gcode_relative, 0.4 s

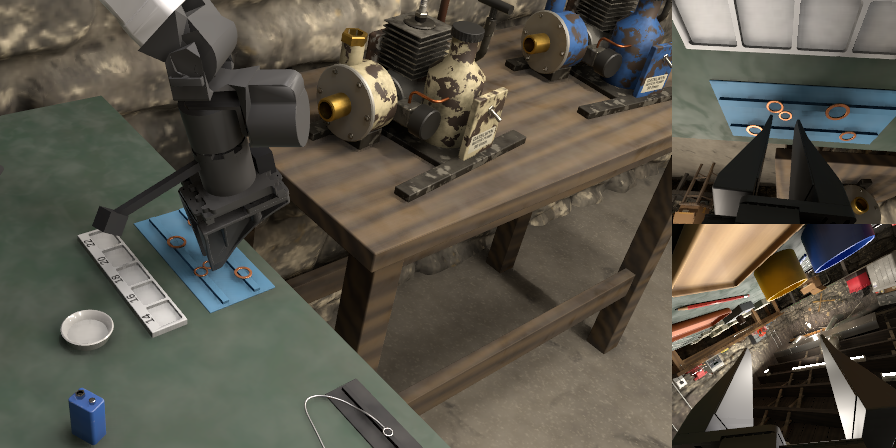R 351 -302 932, 93 25 -29, -16 94 28, 75. L 371 247 838, 25 13 -96, -47 88 0, 25. Camera 436 -435 1399, 8 80 -59, 99 0 14

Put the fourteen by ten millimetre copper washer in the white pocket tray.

T2 G91 G1 X-0.3 Y0.0 Z-3.1 A0.1 B-0.1 C0.0 S24.8
